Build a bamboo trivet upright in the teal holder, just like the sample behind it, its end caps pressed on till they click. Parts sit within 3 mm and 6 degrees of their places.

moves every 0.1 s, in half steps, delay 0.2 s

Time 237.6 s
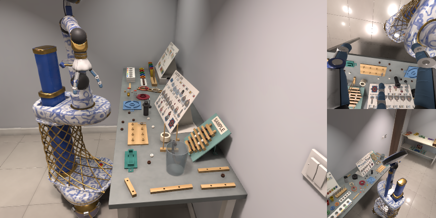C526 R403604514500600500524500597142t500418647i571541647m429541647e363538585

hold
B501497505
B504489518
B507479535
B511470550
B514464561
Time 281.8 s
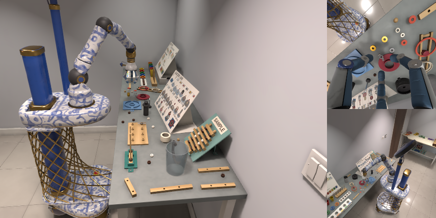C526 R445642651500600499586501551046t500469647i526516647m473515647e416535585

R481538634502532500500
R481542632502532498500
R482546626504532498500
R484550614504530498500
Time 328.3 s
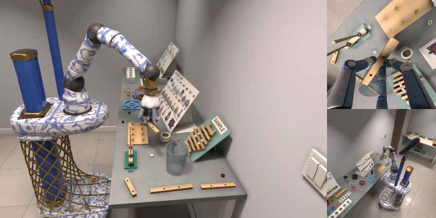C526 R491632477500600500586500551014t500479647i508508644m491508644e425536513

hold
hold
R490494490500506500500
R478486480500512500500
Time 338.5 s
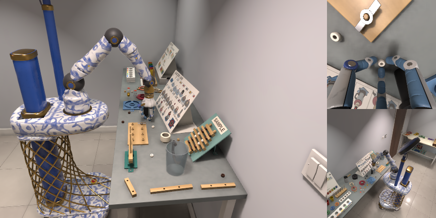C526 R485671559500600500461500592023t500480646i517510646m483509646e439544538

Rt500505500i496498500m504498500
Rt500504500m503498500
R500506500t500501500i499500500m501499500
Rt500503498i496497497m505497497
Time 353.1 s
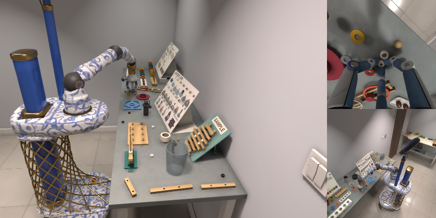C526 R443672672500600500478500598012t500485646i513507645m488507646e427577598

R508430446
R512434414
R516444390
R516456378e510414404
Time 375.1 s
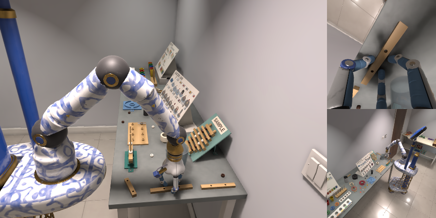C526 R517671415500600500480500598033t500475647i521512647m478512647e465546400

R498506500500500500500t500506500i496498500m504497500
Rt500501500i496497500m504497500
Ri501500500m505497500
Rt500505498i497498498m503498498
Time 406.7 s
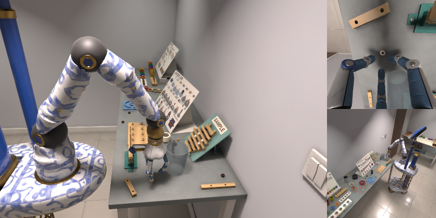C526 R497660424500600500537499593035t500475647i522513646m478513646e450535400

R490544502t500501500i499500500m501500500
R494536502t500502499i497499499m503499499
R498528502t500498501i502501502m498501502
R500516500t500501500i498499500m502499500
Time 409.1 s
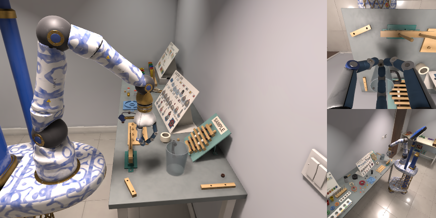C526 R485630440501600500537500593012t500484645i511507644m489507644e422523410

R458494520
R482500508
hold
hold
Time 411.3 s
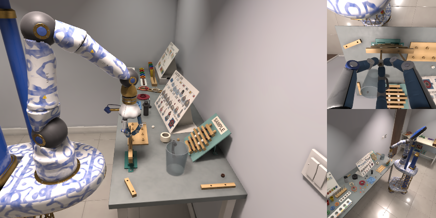C526 R469631449500600500537500593012t500484645i511507644m489507644e412522414

R500552500
R500546500
R500536500t500505498i497497498m503497498
R500520500t500502499i499499499m501499499
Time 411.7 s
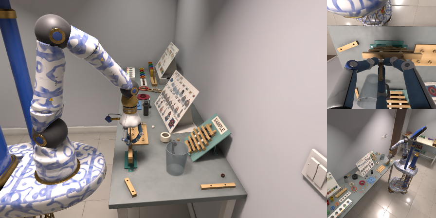C526 R470642449500600500537500593012t500484645i511507644m489507644e423523412

Rt500499500i501500500m499500500
Ri501501500m499501500
Rt500498500i502501500m498501500
Rt500498500i502501500m498501500
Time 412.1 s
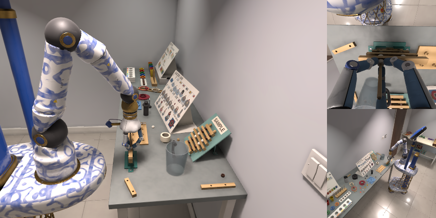C526 R470647450500600500537500593014t500483645i512507644m488507644e428524412

Rt500496500i503502500m497502500
Rt500496500i505502501m495503501
Rt500496501i505503502m495503502
Ri505502502m495502502
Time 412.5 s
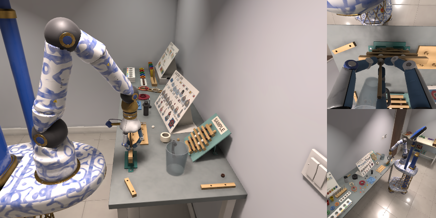C526 R470647449500600500537500593019t500480645i514509644m486509644e428524412

Rt500498501m496502502
Ri502501501
hold
Ri501501500
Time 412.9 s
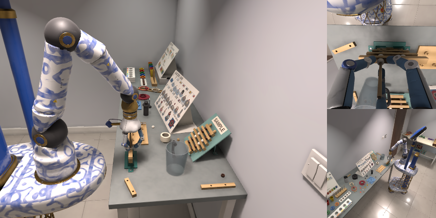C526 R470647449500600500537500593030t500476646i520511646m480512646e428524412

hold
R500496500
R500480498
R500458498
R498428500
R498404502
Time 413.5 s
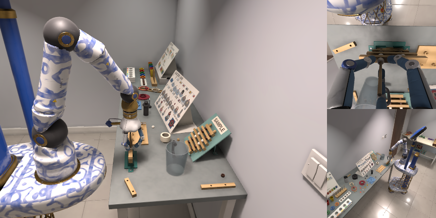C526 R470645449500600500537500593032t500476646i521512646m479512647e426524412

R500398506
R504404516t500498500i501501500m499501500
R514424546
R522448580t500499500
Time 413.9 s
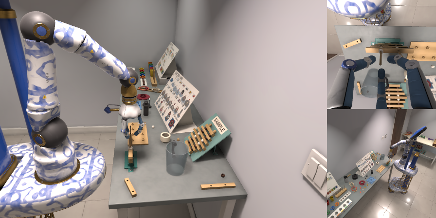C526 R470627450501600500537500593032t500476646i521512646m479512647e409522415

R532484608
R538514620e656528493
R538538624
R536550622
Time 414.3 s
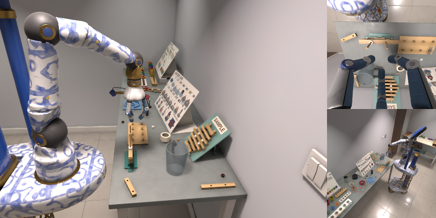C526 R474616464500600500537500593035t500474647i522513646m478513647e418522414

R534560622
R534566618
R534570614
R532572612
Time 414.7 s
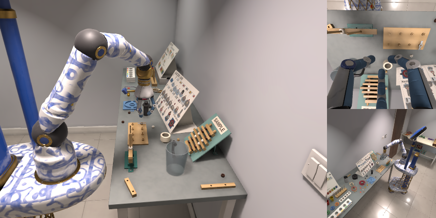C526 R482625490499600499537501593035t500475646i522513646m478513647e448534422

R532576610
R530580608
R528582602504500496500
R526580592
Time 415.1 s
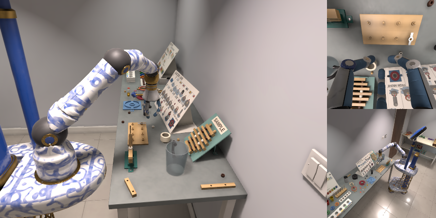C526 R489640513498600499537502593035t500475646i522513646m478513647e462551441

R520564566
R512546542
R506524520
R502510508
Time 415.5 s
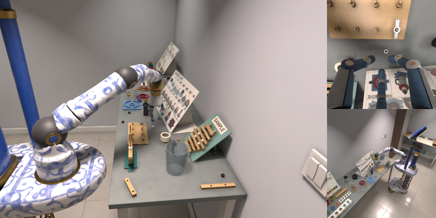C526 R494656531499600499538501593035t500475646i522513646m478513647e465571458

hold
hold
R492518500t500503500i498499500m502498500
R486536500t500503499i497498499m504497498
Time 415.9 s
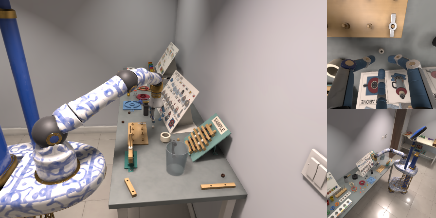C526 R495659534500600500537500593035t500475646i522513646m478513647e464574461

R484546502t500506498i493495497m508495497
R488546502t500501500i500499500m501500500
R492540500t500502499i498498499m503498499
R496530500t500498502i502501502m497502502
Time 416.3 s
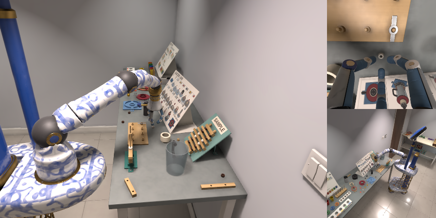C526 R493666534500600500538500593027t500478646i519511645m482510645e465576462

Rt500499501
R500504500
Rt500501501i499500501m501499501
Rt500504501i497499501m504498501
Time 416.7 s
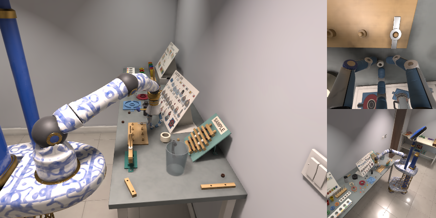C526 R492672534500600500537500593026t500479646i518510646m482511646e465578463

Rm504498500
Rt500505500i496498500m505497500
Rt500506500i495497500m505497500
Rt500506500m505497500
Rt500503500i496497500m505497500
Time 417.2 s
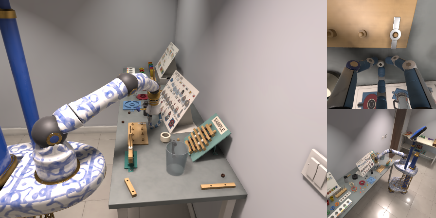C526 R492671534500600500537500593018t500483647i515509647m486508647e465578463

Rt500503498i496498497m505497497
Rt500506496i492495495m508495495
Rt500509495i488494493m512493493
Ri489494494m511494493
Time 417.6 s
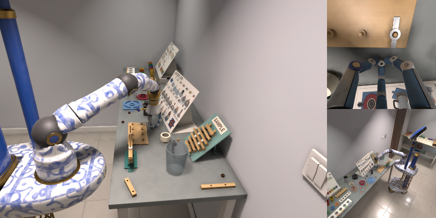C526 R492671534500600500537500593014t500485647i514508647m488507647e465578463

Rm510494494
hold
hold
R502484500
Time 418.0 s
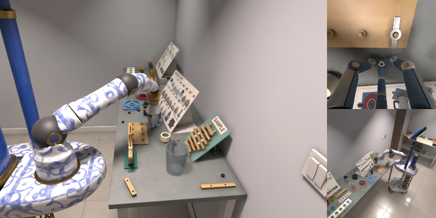C526 R492672534500600500537500593012t500486646i513507646m489507646e465578463

R500460496e504480484
R494426478e502448468
R486404454
R476398428
R470404408
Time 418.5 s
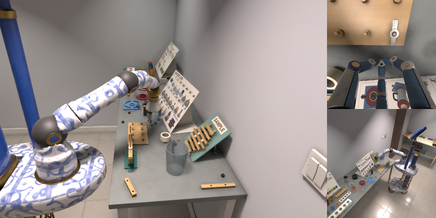C526 R491661531500600500537499593012t500486646i513507646m489507646e465568456

R468410396498500502500
R466416390
R466422388
R464426386e440420404
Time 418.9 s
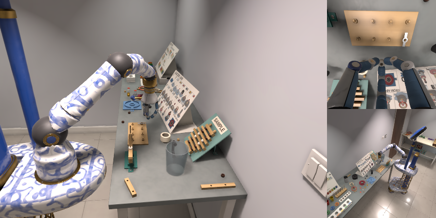C526 R486643515501600501537499593012t500486646i513507646m489507646e460551442

R464430382
R462440378
R458456378
R458472384
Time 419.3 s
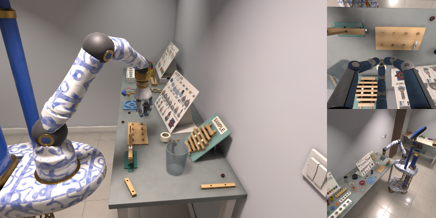C526 R478628492501600501537498593012t500486646i513507646m489507646e447533422

R464490408
R474502438m509493494
R488504468
hold
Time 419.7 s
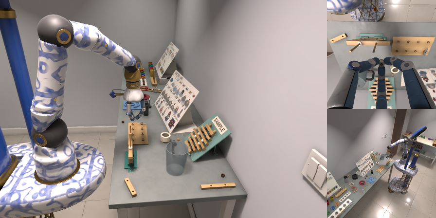C526 R469621468501600501537498593012t500486646i513507646m489507646e417522414

R500500498498500502500
R500500500
hold
hold
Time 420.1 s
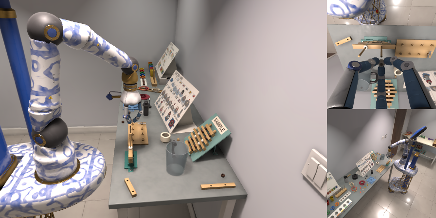C526 R468622465500600500537500593012t500486646i513507646m488507646e416522414

hold
hold
R494514498
R490526496
R494526498
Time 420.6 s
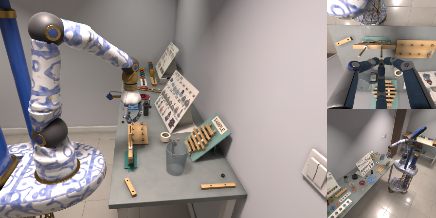C526 R468622465500600500537500593012t500486646i513507646m488507646e416522414

R502516500
R502510500
R500506500
hold
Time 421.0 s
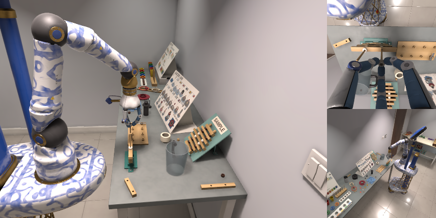C526 R468627465500600500537500593012t500486646i513507646m488507646e419522414

hold
hold
R500514500
R500530500
R500544498
